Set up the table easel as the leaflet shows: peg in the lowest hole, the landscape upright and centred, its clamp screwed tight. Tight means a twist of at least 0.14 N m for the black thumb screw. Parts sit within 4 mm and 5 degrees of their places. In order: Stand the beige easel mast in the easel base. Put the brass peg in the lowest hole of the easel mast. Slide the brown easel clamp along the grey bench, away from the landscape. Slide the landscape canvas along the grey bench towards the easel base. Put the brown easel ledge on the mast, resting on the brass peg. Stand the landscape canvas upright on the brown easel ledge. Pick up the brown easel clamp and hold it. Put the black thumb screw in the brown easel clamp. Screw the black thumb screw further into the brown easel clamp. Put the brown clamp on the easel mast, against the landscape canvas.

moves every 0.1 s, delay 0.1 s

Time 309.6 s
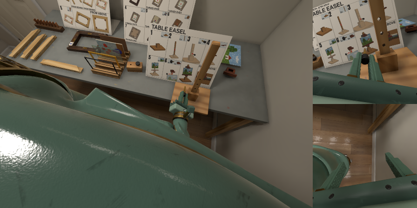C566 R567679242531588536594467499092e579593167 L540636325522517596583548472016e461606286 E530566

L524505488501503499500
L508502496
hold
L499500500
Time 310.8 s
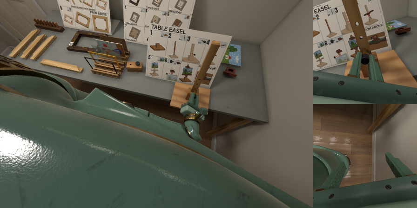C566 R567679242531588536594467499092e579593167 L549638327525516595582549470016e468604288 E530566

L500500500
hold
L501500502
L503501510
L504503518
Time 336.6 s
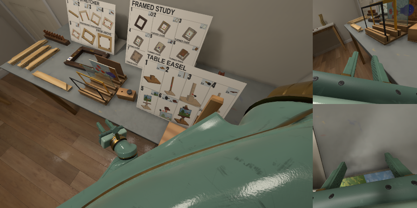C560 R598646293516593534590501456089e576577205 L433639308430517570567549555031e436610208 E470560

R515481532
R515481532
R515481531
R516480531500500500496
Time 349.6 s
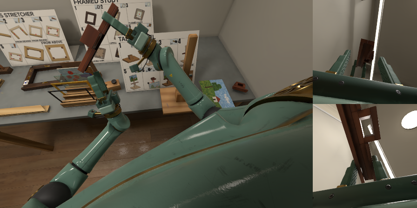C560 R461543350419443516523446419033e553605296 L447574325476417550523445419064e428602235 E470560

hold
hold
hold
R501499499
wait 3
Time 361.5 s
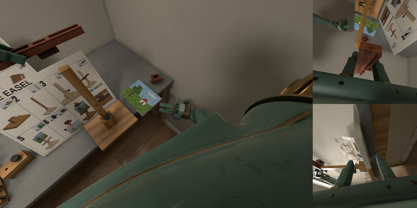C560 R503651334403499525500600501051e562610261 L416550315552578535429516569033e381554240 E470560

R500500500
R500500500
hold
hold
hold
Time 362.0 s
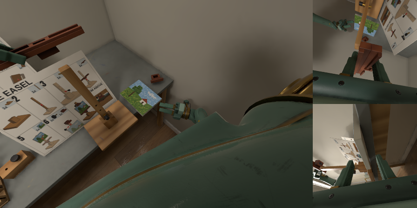C560 R503651334403500525500600500051e562610261 L416550315552578535429516569033e381554240 E470560

R501499500 L501499500
hold
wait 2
L510503491e500508496
L520508482e500513491
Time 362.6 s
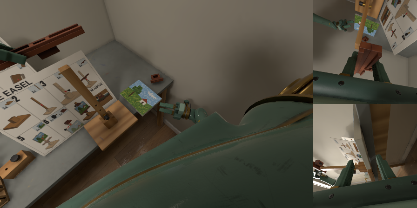C560 R503651334403500525500600500051e562610260 L418551314552578535429516569033e381555239 E470560

L521510481
L518512483500501500500
L511515490
R500500500 L505514496
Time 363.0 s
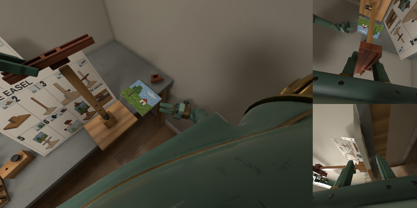C560 R503651334403500525500600500051e562610261 L425557308552578536429515569033e381561235 E470560

L502508498
hold
hold
hold
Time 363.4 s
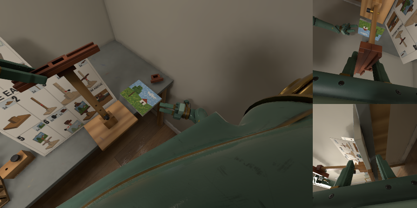C560 R503651334403500525500600500051e562610261 L425559307552578535430515569033e381563234 E470560

L502520498
L504540496e511532488
L505546494e515537485
L505545495e516534484
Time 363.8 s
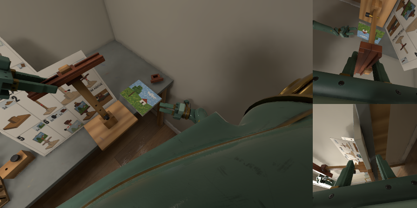C560 R503651334403500525500600500051e562610261 L427575305552578535430516569033e385574229 E470560

L506545495e517531483
L506546495e519530483
L505546495e521529482
L505545495e522527483
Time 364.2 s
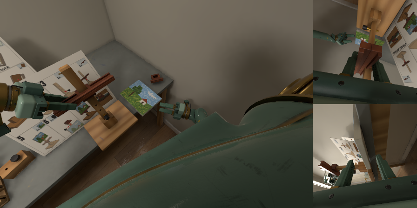C560 R503651334403500525500600500051e562610261 L429593304552578535430516570033e393587222 E470560

L505545495e524525483
L505545496e524523484
L504538496e520518487
L503529497e516512490
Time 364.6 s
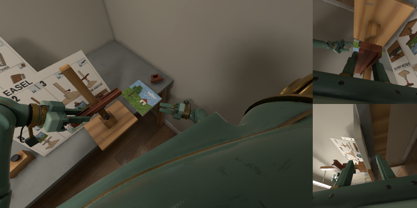C560 R503651334403500525500600500051e562610261 L431612302552578535430516570033e403597215 E470560

L501515499
hold
hold
L500500501500499501500
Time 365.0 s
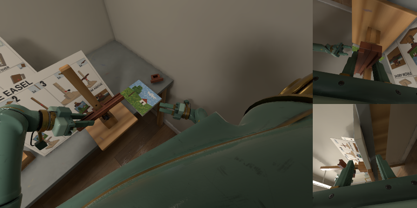C560 R503651334403500525500600500051e562610261 L432617301552578535430516570033e406599213 E470560

hold
hold
L499501501
L500503501500500500519
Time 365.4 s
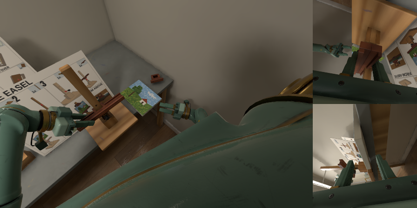C560 R503651334403500525500600500051e562610261 L432617301552578535430516570033e406599213 E470560

L500503501
hold
hold
L499498499
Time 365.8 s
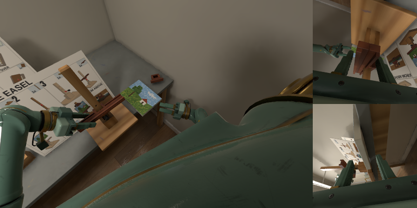C560 R503651334403500525500600500051e562610261 L432618301552578535430516570052e406599213 E470560

L495493496
L491485493
L485476490
L482472488
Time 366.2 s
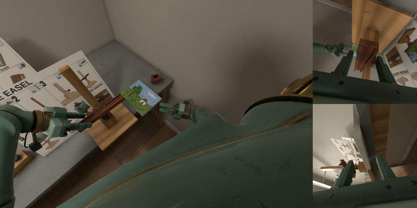C560 R503651334403500525500600500051e562610261 L427610298552578535430515569052e401596211 E470560

L488482491e488491495
L496494497e498499499
hold
hold
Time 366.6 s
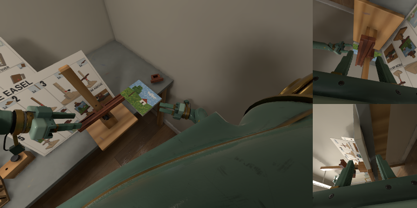C560 R503651334403500525500600500051e562610261 L425607296552578535430515569052e397593210 E470560

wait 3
L500500500
hold
hold
R484499505
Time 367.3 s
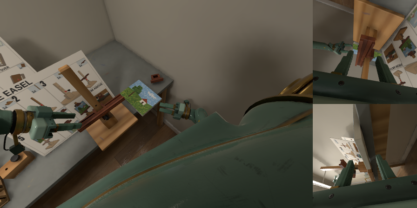C560 R503651334403500526500600500051e562610261 L425607296552578535430516569052e397593210 E470560

R469498509
R467498509 L499500500
R472499508
R482500505
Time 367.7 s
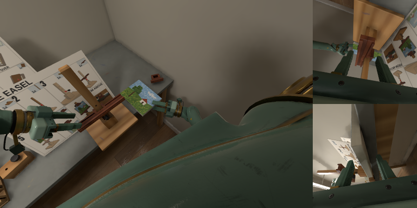C560 R490650338403500525500600500051e555611264 L424607296552578535430516569052e398593210 E470560

R492499502
hold
hold
hold
R500500500500500500460
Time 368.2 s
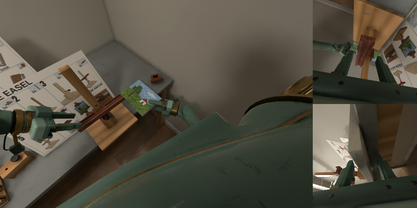C560 R488650339403500525500600500051e553611265 L424607296552578535430516569052e397593210 E470560

R500500500500500500460
R500500500500500500460
R501500500500500500481
hold
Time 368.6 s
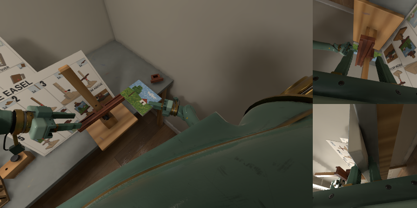C560 R488650339403500525500600500016e553611265 L424607296552578535430516569052e397593210 E470560

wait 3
R500494499 L492497484501499500500
R500487499 L484495467
R500475499e502500487 L481495460500498500500e491491458
R503466498 L481495460e494490459
